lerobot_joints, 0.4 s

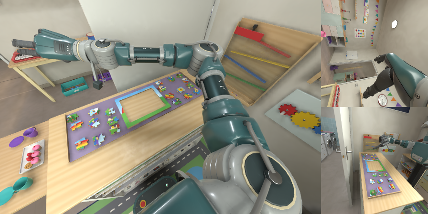R joints 95 37 -88 101 -5 -9 47, 643 92 365, 86 41 -29, -20 81 55, 96, tips 15 -12 123, 24 105 124, 6 106 125, -10 40 66, -21 39 60. Torso joints 623. Base. Camera 118 -43 541, 53 -33 -78, -53 -85 0
{"j1.pos": 95.3, "j2.pos": 37.1, "j3.pos": -88.2, "j4.pos": 100.8, "j5.pos": -4.6, "j6.pos": -9.0, "j7.pos": 46.7, "grip.pos": 100, "thumb_x.pos": 15.1, "thumb_y.pos": -12.3, "thumb_z.pos": 123.0, "index_x.pos": 23.7, "index_y.pos": 105.4, "index_z.pos": 124.3, "middle_x.pos": 6.1, "middle_y.pos": 106.3, "middle_z.pos": 125.3, "ring_x.pos": -10.2, "ring_y.pos": 39.9, "ring_z.pos": 66.2, "little_x.pos": -21.1, "little_y.pos": 38.9, "little_z.pos": 60.1, "t1.pos": 622.9, "forward.pos": 0.0, "left.pos": 0.0, "turn_left.pos": 0.0}

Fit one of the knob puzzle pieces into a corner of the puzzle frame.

{"j1.pos": 98.2, "j2.pos": 37.9, "j3.pos": -89.8, "j4.pos": 99.2, "j5.pos": 21.6, "j6.pos": -32.4, "j7.pos": 81.2, "grip.pos": 100, "thumb_x.pos": 14.9, "thumb_y.pos": -12.0, "thumb_z.pos": 123.1, "index_x.pos": 23.1, "index_y.pos": 105.6, "index_z.pos": 124.3, "middle_x.pos": 5.9, "middle_y.pos": 106.3, "middle_z.pos": 125.3, "ring_x.pos": -10.3, "ring_y.pos": 40.2, "ring_z.pos": 66.1, "little_x.pos": -20.8, "little_y.pos": 38.9, "little_z.pos": 60.1, "t1.pos": 622.7, "forward.pos": 0.0, "left.pos": -0.1, "turn_left.pos": 0.0}
